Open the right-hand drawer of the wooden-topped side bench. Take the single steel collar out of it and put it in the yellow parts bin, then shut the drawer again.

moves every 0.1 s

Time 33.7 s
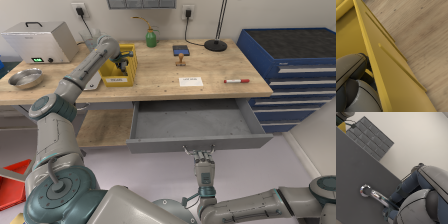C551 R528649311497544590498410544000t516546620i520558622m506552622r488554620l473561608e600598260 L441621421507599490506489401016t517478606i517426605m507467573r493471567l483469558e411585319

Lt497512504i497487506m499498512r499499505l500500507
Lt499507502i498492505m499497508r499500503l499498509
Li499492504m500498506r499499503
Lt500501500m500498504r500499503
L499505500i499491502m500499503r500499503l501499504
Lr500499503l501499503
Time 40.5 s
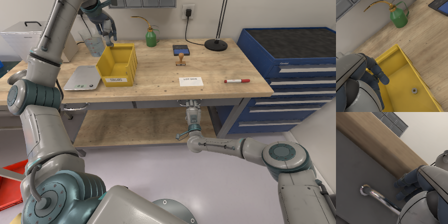C551 R525649377496545589498411545071t515510622i520604619m504588623r488590619l473586605e575592279 L443569400507599490505489401032t515487609i515417610m506464587r492469579l482467570e409570316

R502483468499500500500i501482504
R503489467495500500500m500504499r500498500
R503493468493500499500i500494501m501493501e523483489
R503494473494500499500m501489500e517487491
R502495480m501490500
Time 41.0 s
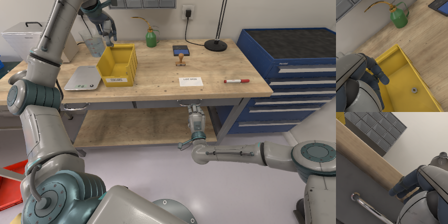C551 R527643361497552586498414552063t515510622i521585623m504591623r488586619l473586605e586582276 L442569401507599490505490401032t515487609i515417610m506464587r492469579l482467570e409570317

R501497489498500500500m500494500
hold
hold
hold
hold
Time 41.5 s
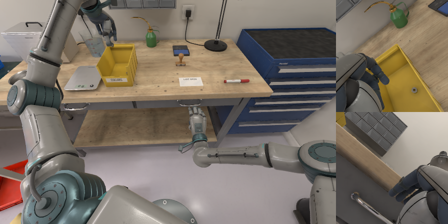C551 R527642359497553585498415553060t515510622i521585623m504585623r488586619l473586605e587581275 L442569401507599490505490401032t515487609i515417610m506464587r492469579l482467570e409570317

hold
hold
hold
hold
hold
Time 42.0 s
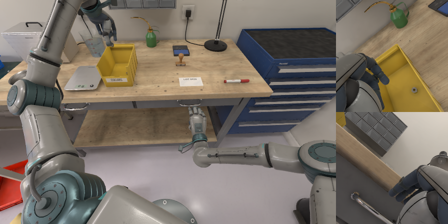C551 R527642359497553585498415553060t515510622i521585623m504585623r488586619l473586605e587581275 L442569401507599490505490401032t515487609i515417610m506464587r492469579l482467570e409570317

hold
hold
hold
hold
hold
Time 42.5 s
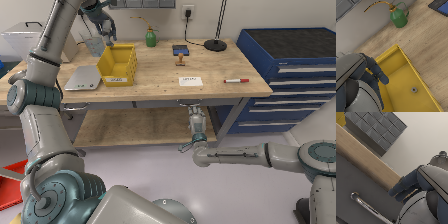C551 R527642359497553585498415553060t515510622i521585623m504585623r488586619l473586605e587581275 L442569401507599490505490401032t515487609i515417610m506464587r492469579l482467570e409570317

done
